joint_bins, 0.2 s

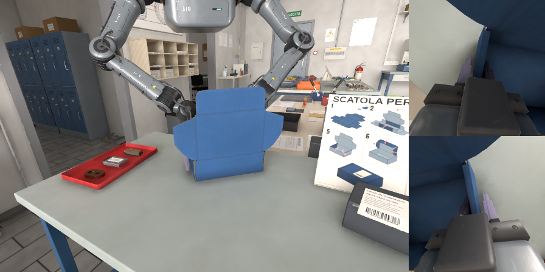R joints 31 31 -89 84 -11 -52 98, 409 -129 25, 43 0 -90, 0 -100 0, 29. L joints 36 29 -95 83 -13 -52 105, 410 117 25, 43 0 -90, 0 -100 0, 27. Torso joints 644. Base. Camera 1039 -203 377, -92 18 -35, 20 98 -4

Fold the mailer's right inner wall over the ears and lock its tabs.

128 128 128 128 128 128 128 97 128 129 129 129 127 130 128 98 128 128 128 128
